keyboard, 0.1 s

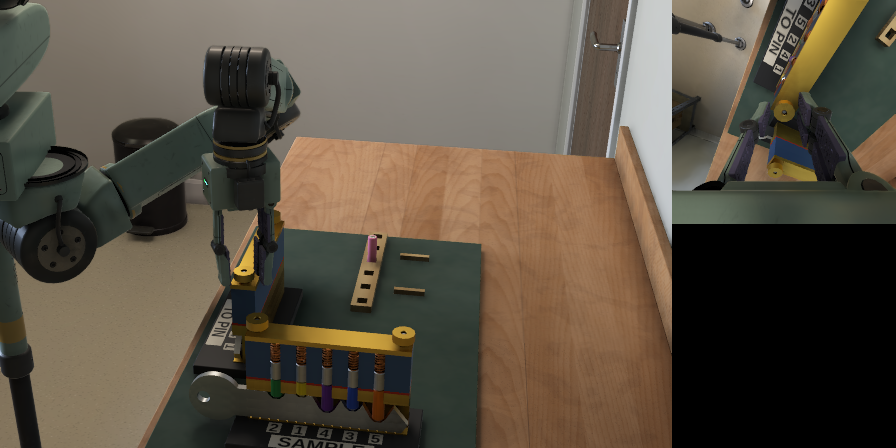R -106 582 1065, 0 100 0, 94 0 34, 35. Base. Camera 744, 1 44 90, 100 -2 0

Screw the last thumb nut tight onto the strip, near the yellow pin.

> r3
